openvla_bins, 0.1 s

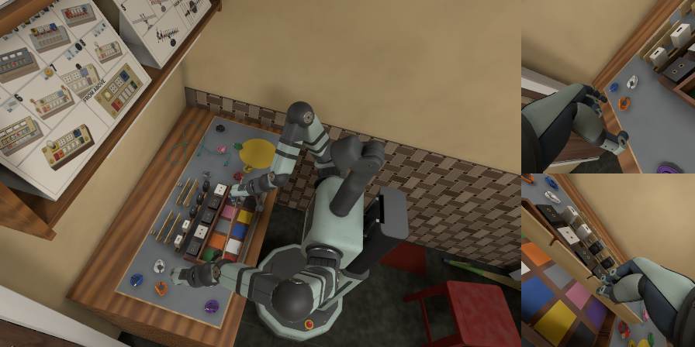R -100 117 1250, -17 57 80, -96 -28 -1, 0, tips 13 35 105, 21 43 106, 5 44 105, -8 36 46. L -255 358 1026, -11 57 81, 97 23 -4, 42, tips 13 -2 99, 13 -77 100, 5 -37 62, -8 -34 55. Base. Camera 1224, 10 -58 -81

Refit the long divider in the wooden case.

129 132 133 128 129 131 0 128 128 128 128 128 128 128 128 128 128 128 128 128 128 128 128 128 128 131 128 128 128 128 128 128 128 128 128 128 128 128 128 128 128
